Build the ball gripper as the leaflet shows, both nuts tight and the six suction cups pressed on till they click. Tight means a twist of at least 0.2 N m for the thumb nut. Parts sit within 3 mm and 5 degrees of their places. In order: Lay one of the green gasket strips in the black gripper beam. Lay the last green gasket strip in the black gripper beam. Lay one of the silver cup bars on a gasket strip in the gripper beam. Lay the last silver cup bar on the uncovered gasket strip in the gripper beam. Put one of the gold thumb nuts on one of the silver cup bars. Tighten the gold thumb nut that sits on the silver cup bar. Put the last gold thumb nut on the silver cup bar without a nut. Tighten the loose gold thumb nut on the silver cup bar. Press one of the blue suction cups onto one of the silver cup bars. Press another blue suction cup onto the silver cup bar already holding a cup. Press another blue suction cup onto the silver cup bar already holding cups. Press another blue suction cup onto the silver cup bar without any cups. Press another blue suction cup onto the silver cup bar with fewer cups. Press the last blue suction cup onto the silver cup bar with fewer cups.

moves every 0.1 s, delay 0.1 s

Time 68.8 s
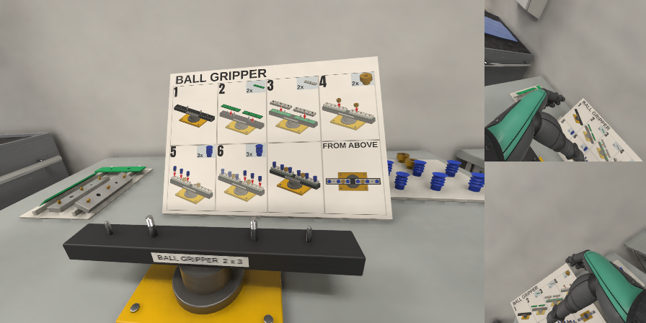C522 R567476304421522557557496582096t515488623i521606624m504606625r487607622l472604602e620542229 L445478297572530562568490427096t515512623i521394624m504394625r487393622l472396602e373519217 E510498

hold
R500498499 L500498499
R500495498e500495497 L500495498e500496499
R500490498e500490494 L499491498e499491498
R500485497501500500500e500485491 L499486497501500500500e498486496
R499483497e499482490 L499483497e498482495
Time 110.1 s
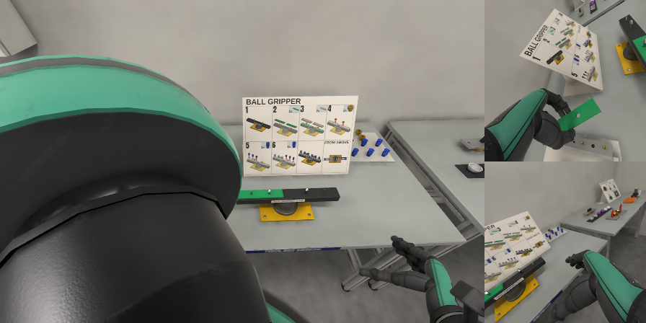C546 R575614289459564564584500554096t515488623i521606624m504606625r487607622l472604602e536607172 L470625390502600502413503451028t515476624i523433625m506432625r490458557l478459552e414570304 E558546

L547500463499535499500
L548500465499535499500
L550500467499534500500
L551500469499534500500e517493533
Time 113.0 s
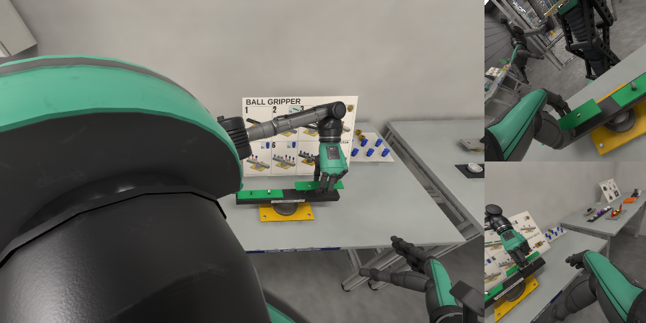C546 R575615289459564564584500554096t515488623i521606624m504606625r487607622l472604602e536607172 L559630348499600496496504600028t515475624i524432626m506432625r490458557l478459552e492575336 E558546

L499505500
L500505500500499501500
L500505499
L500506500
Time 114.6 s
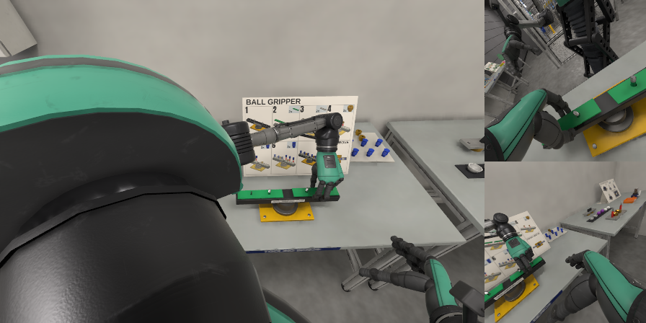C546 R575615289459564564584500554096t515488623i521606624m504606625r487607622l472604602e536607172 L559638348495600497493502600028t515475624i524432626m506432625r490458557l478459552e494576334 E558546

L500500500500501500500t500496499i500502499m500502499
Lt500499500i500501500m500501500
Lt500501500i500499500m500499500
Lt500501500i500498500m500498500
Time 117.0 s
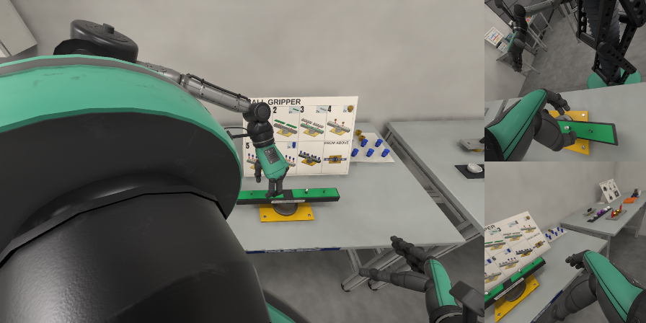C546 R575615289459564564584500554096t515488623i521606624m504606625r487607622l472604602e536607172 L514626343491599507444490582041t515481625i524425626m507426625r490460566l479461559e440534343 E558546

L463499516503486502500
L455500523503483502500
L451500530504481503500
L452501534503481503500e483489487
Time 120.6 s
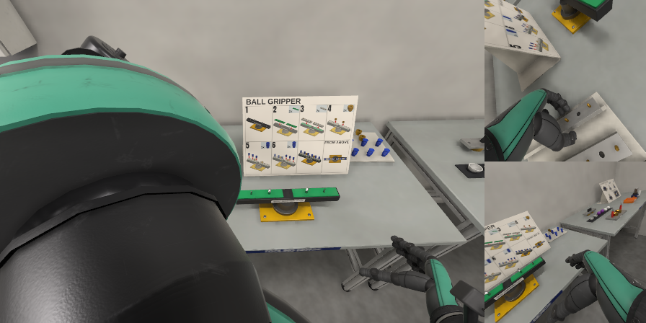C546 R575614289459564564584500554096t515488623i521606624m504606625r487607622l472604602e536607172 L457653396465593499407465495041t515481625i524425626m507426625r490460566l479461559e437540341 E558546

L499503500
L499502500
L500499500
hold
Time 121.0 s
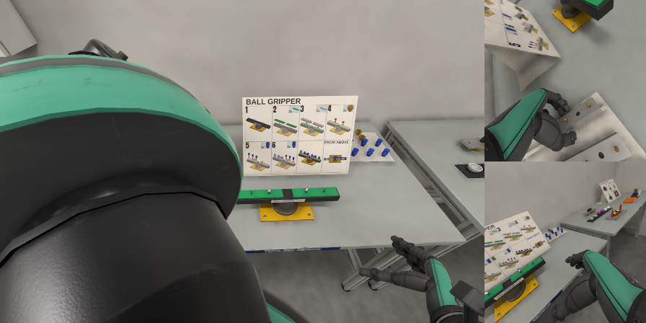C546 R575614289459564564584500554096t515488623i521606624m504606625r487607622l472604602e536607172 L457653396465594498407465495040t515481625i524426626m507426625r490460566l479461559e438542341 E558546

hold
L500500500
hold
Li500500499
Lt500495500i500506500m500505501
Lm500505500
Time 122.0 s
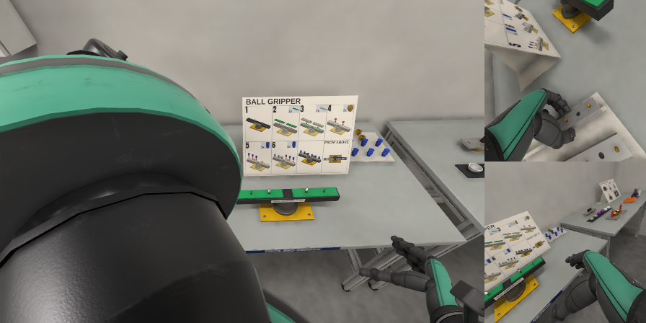C546 R575614289459564564584500554096t515488623i521606624m504606625r487607622l472604602e536607172 L457653396465594498407465495032t515476625i524427626m507431626r490460566l479461559e438541341 E558546

Lt501494498i499507499m499504498r500499498l500499499
Lt501490497i499509498m499507497r500500497l501500497
Li499507499r500500497l501499497
Lt500490498m500507498r500500497
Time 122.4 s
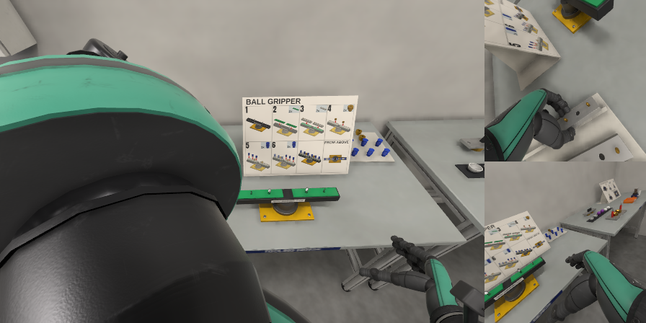C546 R575614289459564564584500554096t515488623i521606624m504606625r487607622l472604602e536607172 L457653396465593498407464495028t515474624i523431625m506431625r490460564l479461557e438541341 E558546

Lr500500497l501499498
Lr500500497l500500498
Lr500500497l500500498
L500498500
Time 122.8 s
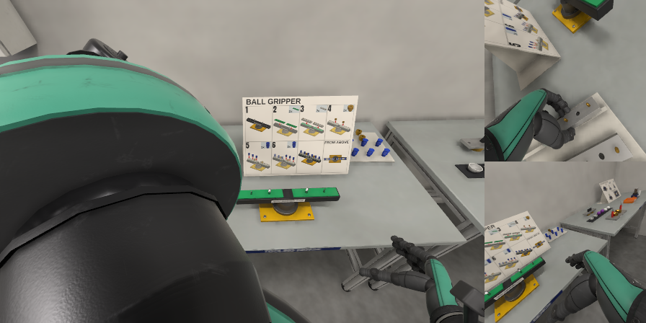C546 R575614289459564564584500554096t515488623i521606624m504606625r487607622l472604602e536607172 L457653396465593498407464495028t515474624i523431625m506431625r490460561l479460555e438541341 E558546

L500488500r500499497l500499498
L501475500
L507461499501503500500
L515453498500506499500r500499499l500499498
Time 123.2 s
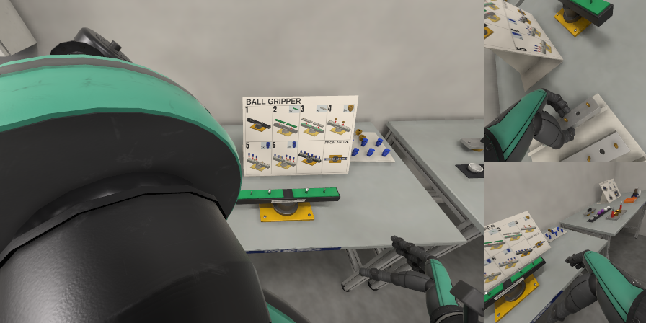C546 R575614289459564564584500554096t515488623i521606624m504606625r487607622l472604602e536607172 L457647395464593498407464495028t515474624i523431625m506431625r490459557l478459552e437537341 E558546

L527452495500507500500
L537457492500505500500
L545466486t500490498r499499499
L549474480499498500500
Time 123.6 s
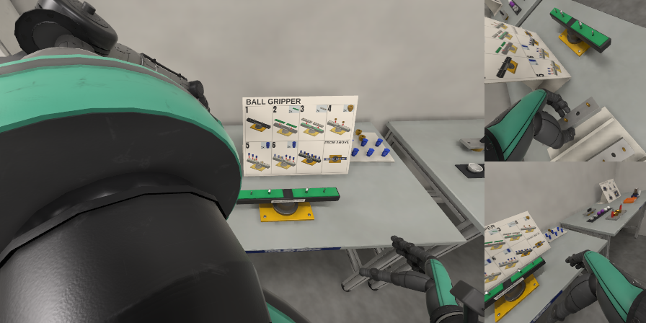C546 R575614289459564564584500554096t515488623i521606624m504606625r487607622l472604602e536607172 L469629393465594502406465502028t515474624i523431625m506431625r490458556l478458551e435525339 E558546

L549484473499493500500
L547492468499488499500
L540496466500483499500e509484501
L534498466500480500500e513481502
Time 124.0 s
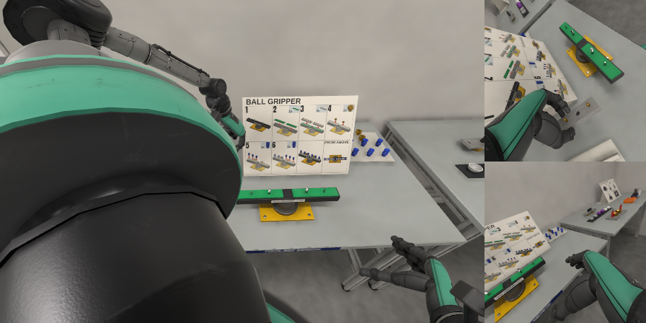C546 R575614289459564564584500554096t515488623i521606624m504606625r487607622l472604602e536607172 L488624382465594497407465492028t515474624i523431625m506431625r489458556l478458551e436519338 E558546

L527499469500479500500e515480502
L523499472500479499500e517481502
L518499475500479499500e519480501
L516499477499479499500e522478501
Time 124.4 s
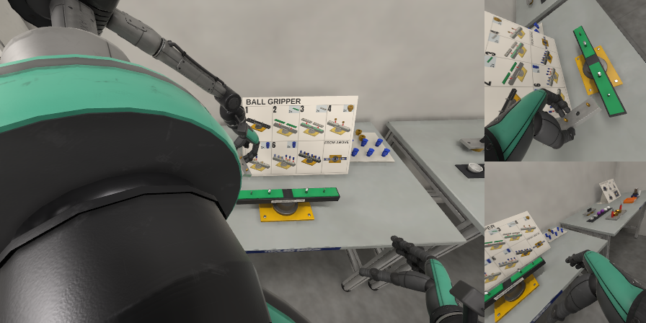C546 R575614289459564564584500554096t515488623i521606624m504606625r487607622l472604602e536607172 L498624370467594488413465466028t515474624i523431625m506431625r489458556l478458551e441511339 E558546

L514500479499479499500e526479501
L514499481500479499500e524482501
L512500482500479499500e514492501
L511499483501479498500t499490497i500503499m500507497r500499500
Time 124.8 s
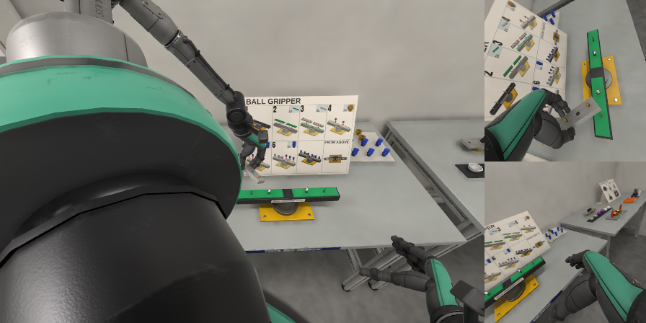C546 R575614289459564564584500554096t515488623i521606624m504606625r487607622l472604602e536607172 L504624361472594479425465443028t515474624i523431625m506431625r489458556l478458551e451503339 E558546

L509499484501478498500
L509499485502479498500
L508500486503479498500
L508501486504480497500
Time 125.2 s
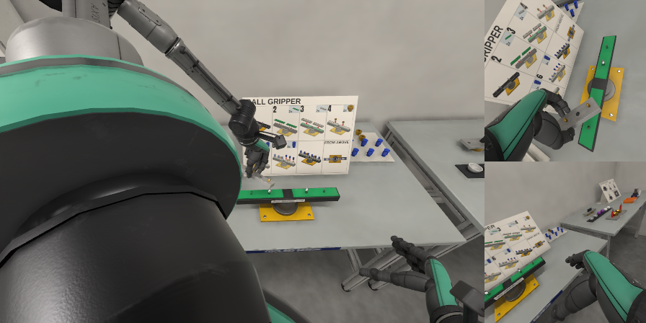C546 R575614289459564564584500554096t515488623i521606624m504606625r487607622l472604602e536607172 L508624355481595474444468424028t514474624i523431625m506431625r490457556l478458551e449506340 E558546

L508502487505480497500
L507502488506480497500
L506503489508482497500
L505504489510483497500
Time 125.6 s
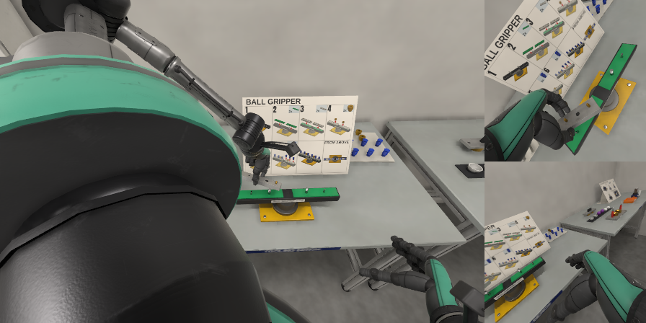C546 R575614289459564564584500554096t515488623i521606624m504606625r487607622l472604602e536607172 L512625350492597478466477409028t514474624i523431625m506431625r490457556l478458551e443515341 E558546

L504505490512484497500
L504505492514485497500
L503505493515487498500
L502505494517488499500
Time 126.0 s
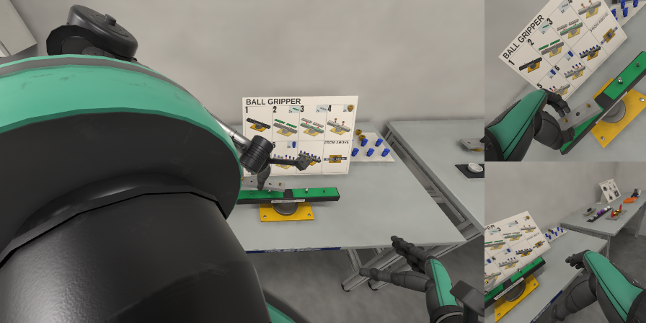C546 R575614289459564564584500554096t515488623i521606624m504606625r487607622l472604602e536607172 L514627347499600494486494401028t514474624i523431625m506431625r490457556l478458551e440530343 E558546

L500505494518489499500
L500505494517489499500
L500504496511493500500
L501502498
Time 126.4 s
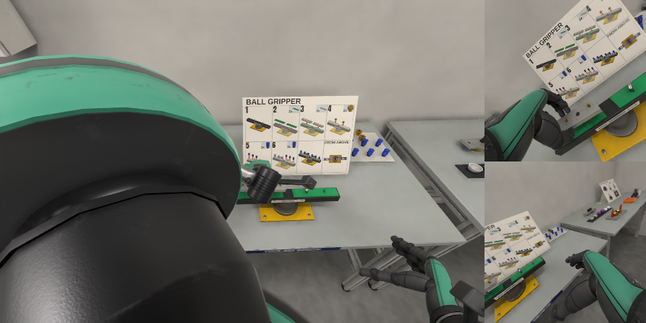C546 R575614289459564564584500554096t515488623i521606624m504606625r487607622l472604602e536607172 L515629346500599517501517401028t514475624i523431625m506431625r490457556l478458551e438556338 E558546

hold
L500500500501500500500
hold
hold
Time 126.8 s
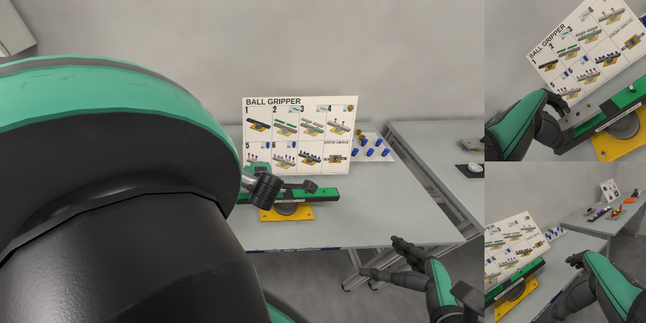C546 R575614289459564564584500554096t515488623i521606624m504606625r487607622l472604602e536607172 L515629346499598520502520402028t514475624i523431625m506431625r490457556l478458551e438561336 E558546

hold
L500500500499499500500
L499501500498498500500
L499503500498498500500
L499504500498498500500
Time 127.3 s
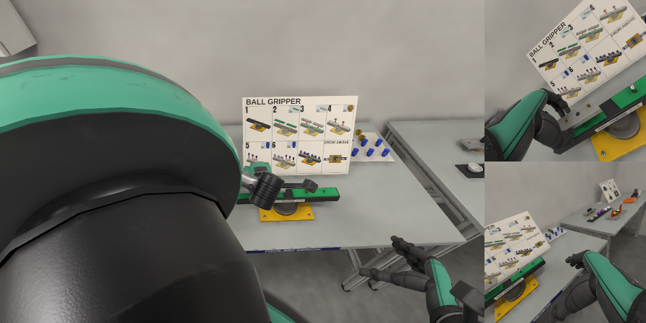C546 R575614289459564564584500554096t515488623i521606624m504606625r487607622l472604602e536607172 L514630346499598518503518402028t514475624i523431625m506431625r490457556l478458551e438561336 E558546

L500505500499499500500
L500505500
L500505500
L500504500
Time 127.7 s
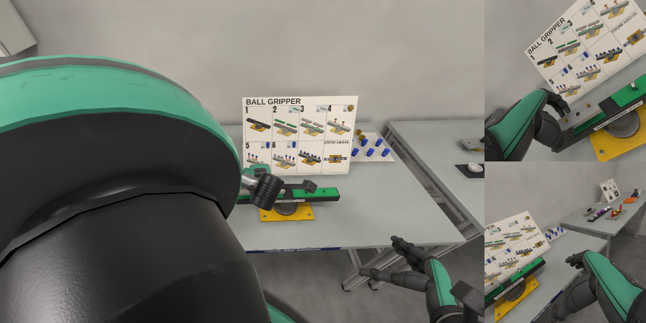C546 R575614289459564564584500554096t515488623i521606624m504606625r487607622l472604602e536607172 L514632346499599517504517402028t514475624i523431625m506431625r490457556l478458551e438563335 E558546

L500504500
L500504499
L500505499
L500505499
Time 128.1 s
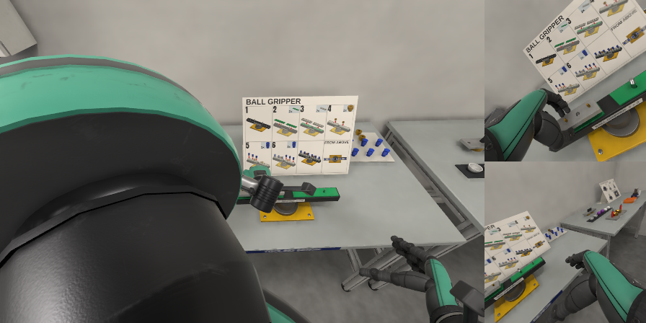C546 R575614289459564564584500554096t515488623i521606624m504606625r487607622l472604602e536607172 L514634346499599517504517402028t514475624i523431625m506431625r490457556l478458551e438564335 E558546

L500505500
L500504500t501489498i500502500
L500503500
hold
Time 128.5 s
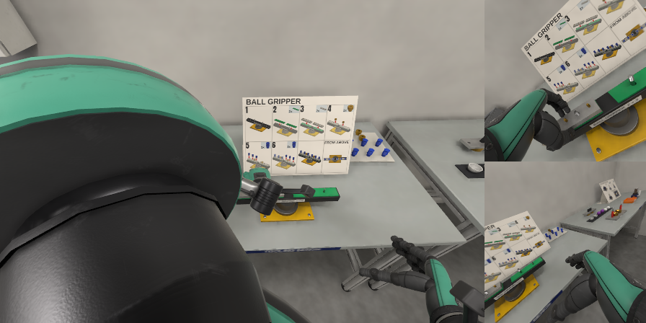C546 R575614289459564564584500554096t515488623i521606624m504606625r487607622l472604602e536607172 L514636346499599517504517402028t515474624i524431625m506431625r490457556l478458551e438565334 E558546

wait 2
L500500500t500494499i500502500m500504499
L500500500500501500500t500499500i500501500m500501500
Lt500501500i500499500m500499500
Lt500501500i500498500m500498500
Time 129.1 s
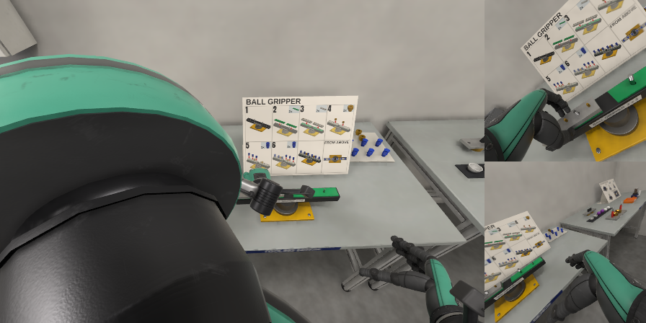C546 R575614289459564564584500554096t515488623i521606624m504606625r487607622l472604602e536607172 L514637346499599517504517402029t515475624i524431625m506431625r490457556l478458551e438566334 E558546

Lt500502500i500497500m500498500
Lt500503500i500497500m500497500
Lt500503500
Lt500503500m500498500r500502503l500501503
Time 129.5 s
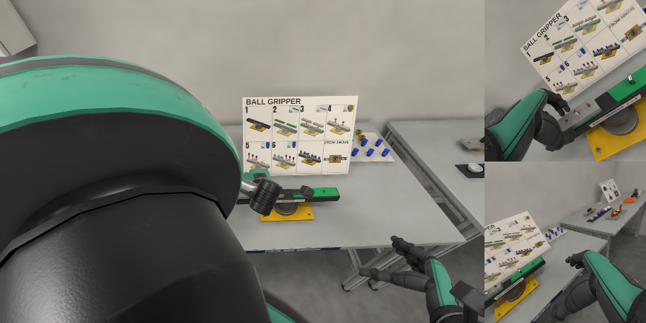C546 R575614289459564564584500554096t515488623i521606624m504606625r487607622l472604602e536607172 L514637346499599517504517402035t515478624i524427625m506428625r490457556l478458551e438565334 E558546

Li500499500r500501503
Lm500499500r500502506l501502506e494510491
Lt500501500r500500504l501501503e489519481
Lr500500503e486525474
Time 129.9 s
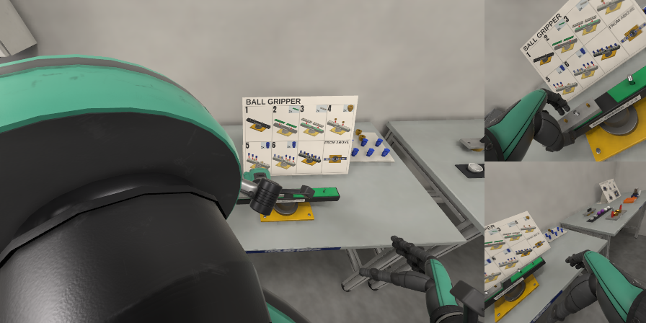C546 R575614289459564564584500554096t515488623i521606624m504606625r487607622l472604602e536607172 L514637346499599517503517402039t515480624i524426625m506426625r490459561l478460555e437566333 E558546

L499500500r500500502l500500502e487526471
Lr500500502e489529466
L499500500r500500502e490529462
Lr500500502l500500502e493529459
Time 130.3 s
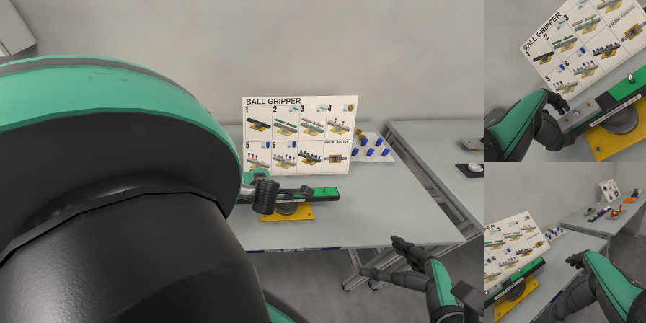C546 R575614289459564564584500554096t515488623i521606624m504606625r487607622l472604602e536607172 L514637346499599517503517401039t515480624i524426625m506426625r490459564l478460558e432577322 E558546

L499500499e497528457
L499501499r500501501l501500501e500527454
L499500499500500500500e504526452
Le508524451
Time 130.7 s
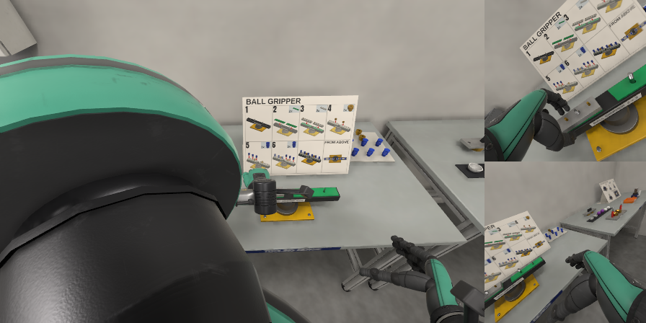C546 R575614289459564564584500554096t515488623i521606624m504606625r487607622l472604602e536607172 L514637346499599517503517401039t515480624i524426625m506426625r490459566l478460559e430588304 E558546

Le512522451
L500501499e516519450
Le520517450
Le519512459
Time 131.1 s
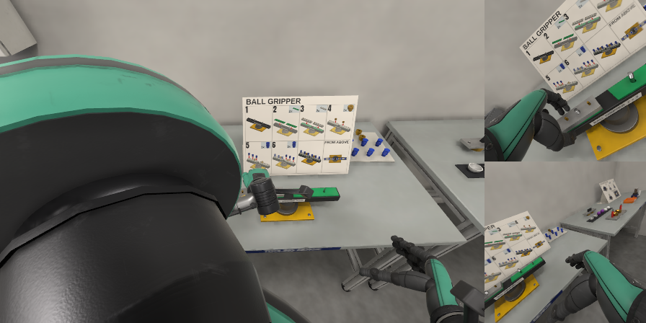C546 R575614289459564564584500554096t515488623i521606624m504606625r487607622l472604602e536607172 L514637346499599517503517401039t515481624i524426625m506426625r490460566l479460559e434597285 E558546

hold
hold
hold
L499499500
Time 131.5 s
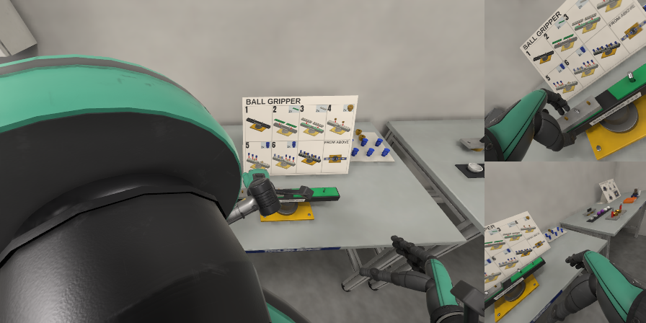C546 R575614289459564564584500554096t515488623i521606624m504606625r487607622l472604602e536607172 L514636346499599517503517402040t515481624i524426625m506426625r490460566l479460559e439600274 E558546

L499489500
L498478501500499501500
L491473506499494500500e505502506
L482476513498488500500e504502510
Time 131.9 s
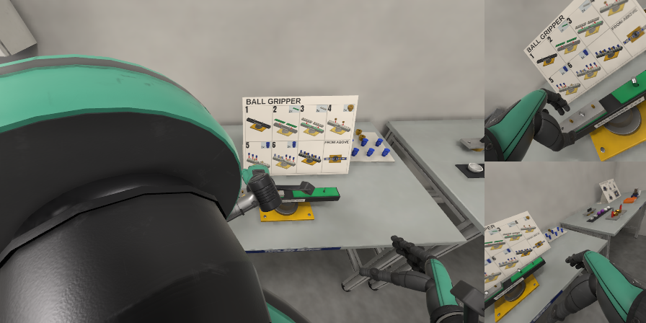C546 R575614289459564564584500554096t515488623i521606624m504606625r487607622l472604602e536607172 L514631346499598517504517402040t515481624i524426625m506426625r490460566l479460559e439600275 E558546

L472484520498483500500e501500513
L467492523498481500500e502501509
L465498524498481500500e504502503
L465500524499481500500e507504501
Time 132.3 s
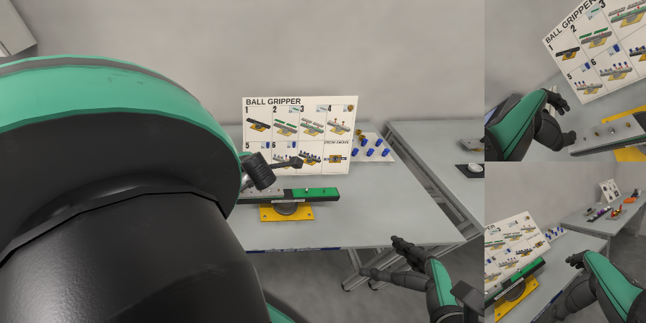C546 R575614289459564564584500554096t515488623i521606624m504606625r487607622l472604602e536607172 L502626354496599514527514405040t515481624i524426625m506426625r490460566l479460559e440600278 E558546

L465499524499481500500e508504503
L464500524498481500500e509504506
L464500524498481499500e509504508
L464500524499481499500e510503510
